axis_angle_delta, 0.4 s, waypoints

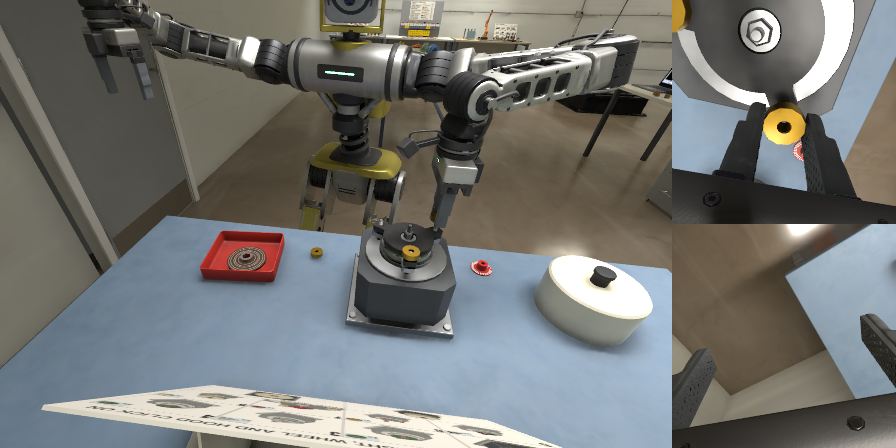R 351 -420 332, 0 0 -100, 7 100 0, 110. L 356 298 187, 0 -1 -100, -97 -25 0, 29. Base. Camera 875 290 498, -77 -29 -57, -37 93 2

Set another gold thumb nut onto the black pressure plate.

left position: 0.1 0.0 -1.5; rotation: -0.43 0.42 -0.80 0.1; gripper: 1.9
base: 0.0 0.0 0.0
